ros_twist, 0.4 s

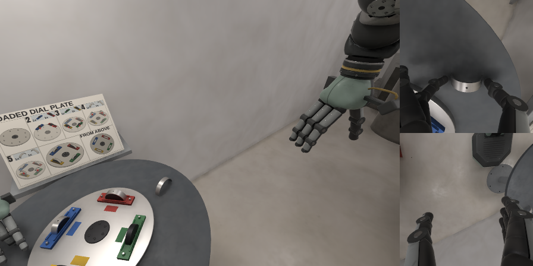R 432 -380 342, -1 0 -100, 0 100 0, 126, tips 0 -75 145, 23 74 147, 0 74 147, -23 74 147. L 538 513 22, 0 0 -100, 80 60 0, 69, tips 0 44 145, 23 -102 129, 0 -42 147, -23 -103 129. Base. Camera 142 -15 583, 82 -15 -55, -18 -98 0

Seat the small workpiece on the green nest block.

right_twist: {linear: {x: 0.000, y: 0.000, z: 0.000}, angular: {x: 0.00, y: 0.00, z: 0.00}}
right_gripper: {position: 0.126}
right_thumb: {thumb_x: 0.000, thumb_y: 0.000, thumb_z: 0.000}
right_index: {index_x: 0.000, index_y: 0.000, index_z: 0.000}
right_middle: {middle_x: 0.000, middle_y: 0.000, middle_z: 0.000}
right_ring: {ring_x: 0.000, ring_y: 0.000, ring_z: 0.000}
left_twist: {linear: {x: -0.001, y: 0.000, z: -0.009}, angular: {x: 0.00, y: 0.00, z: 0.00}}
left_gripper: {position: 0.061}
left_thumb: {thumb_x: 0.000, thumb_y: -0.013, thumb_z: 0.000}
left_index: {index_x: 0.000, index_y: 0.000, index_z: 0.000}
left_middle: {middle_x: 0.000, middle_y: 0.013, middle_z: 0.000}
left_ring: {ring_x: 0.000, ring_y: 0.000, ring_z: 0.000}
cmd_vel: {linear: {x: 0.000, y: 0.000}, angular: {z: 0.000}}
